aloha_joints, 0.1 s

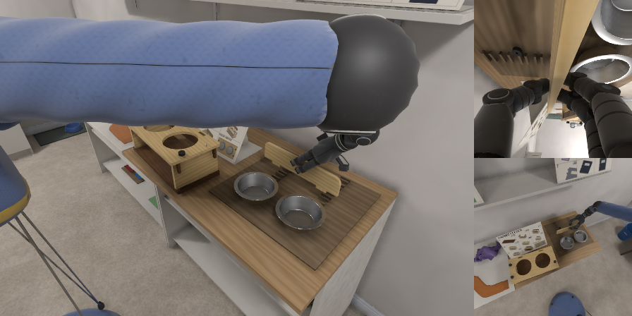R joints 97 63 -122 76 -40 45 -53, 820 -529 141, 13 66 -74, -98 19 -1, 4, tips 0 -14 175, 15 12 178, -15 12 177. Torso joints 785. Base. Camera 55 -794 685, 68 48 -56, 57 -82 0
[1.685, 1.108, -2.135, 1.331, -0.705, 0.788, -0.933, 0.02, 0.000, -0.014, 0.175, 0.015, 0.012, 0.178, -0.015, 0.012, 0.177, 0.785, 0.000, 0.000, 0.000]

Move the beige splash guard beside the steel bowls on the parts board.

[1.675, 1.087, -2.144, 1.301, -0.712, 0.825, -0.948, 0.00, 0.000, 0.008, 0.164, 0.015, -0.005, 0.170, -0.015, -0.006, 0.170, 0.785, 0.000, 0.000, 0.000]
